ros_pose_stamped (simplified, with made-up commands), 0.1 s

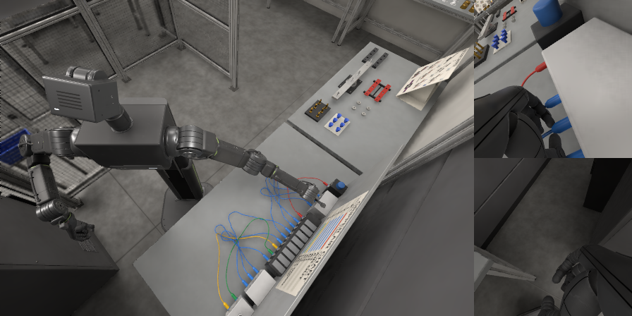R 318 -267 138, -6 70 -71, 63 -52 -58, 10, tips 14 23 91, 14 55 92, 6 37 62, -8 34 55, -18 33 50. L 141 779 54, 20 2 -98, 79 -59 16, 2, tips 13 -29 90, 15 -51 92, 5 -37 59, -8 -34 52, -18 -33 47. Base. Camera 475 355 1160, -46 3 -89, 2 100 2
right_pose: {position: {x: 0.3179, y: -0.2666, z: 0.1376}, orientation: {x: -0.867, y: -0.318, z: -0.101, w: 0.369}}
right_gripper: {position: 0.0103}
right_thumb: {thumb_x: 0.0141, thumb_y: 0.0230, thumb_z: 0.0910}
right_index: {index_x: 0.0144, index_y: 0.0552, index_z: 0.0916}
right_middle: {middle_x: 0.0056, middle_y: 0.0367, middle_z: 0.0619}
right_ring: {ring_x: -0.0083, ring_y: 0.0337, ring_z: 0.0552}
right_little: {little_x: -0.0176, little_y: 0.0330, little_z: 0.0501}
left_pose: {position: {x: 0.1407, y: 0.7788, z: 0.0536}, orientation: {x: 0.886, y: 0.452, z: 0.095, w: 0.040}}
left_gripper: {position: 0.0023}
left_thumb: {thumb_x: 0.0130, thumb_y: -0.0289, thumb_z: 0.0902}
left_index: {index_x: 0.0149, index_y: -0.0510, index_z: 0.0918}
left_middle: {middle_x: 0.0050, middle_y: -0.0367, middle_z: 0.0586}
left_ring: {ring_x: -0.0083, ring_y: -0.0341, ring_z: 0.0516}
left_little: {little_x: -0.0184, little_y: -0.0333, little_z: 0.0470}
base: {forward: 0.0000, left: 0.0000, turn_left: 0.000}

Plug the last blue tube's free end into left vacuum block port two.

right_pose: {position: {x: 0.3184, y: -0.2668, z: 0.1374}, orientation: {x: -0.867, y: -0.318, z: -0.101, w: 0.369}}
right_thumb: {thumb_x: 0.0141, thumb_y: 0.0231, thumb_z: 0.0909}
right_index: {index_x: 0.0141, index_y: 0.0555, index_z: 0.0916}
right_middle: {middle_x: 0.0055, middle_y: 0.0367, middle_z: 0.0620}
right_ring: {ring_x: -0.0084, ring_y: 0.0342, ring_z: 0.0545}
right_little: {little_x: -0.0182, little_y: 0.0332, little_z: 0.0500}
left_pose: {position: {x: 0.1373, y: 0.7727, z: 0.0695}, orientation: {x: 0.889, y: 0.447, z: 0.094, w: 0.041}}
left_gripper: {position: 0.0078}
left_thumb: {thumb_x: 0.0152, thumb_y: -0.0247, thumb_z: 0.0907}
left_index: {index_x: 0.0143, index_y: -0.0542, index_z: 0.0915}
left_middle: {middle_x: 0.0051, middle_y: -0.0367, middle_z: 0.0604}
left_ring: {ring_x: -0.0083, ring_y: -0.0338, ring_z: 0.0534}
left_little: {little_x: -0.0181, little_y: -0.0331, little_z: 0.0474}
base: {forward: -0.0001, left: -0.0001, turn_left: 0.001}
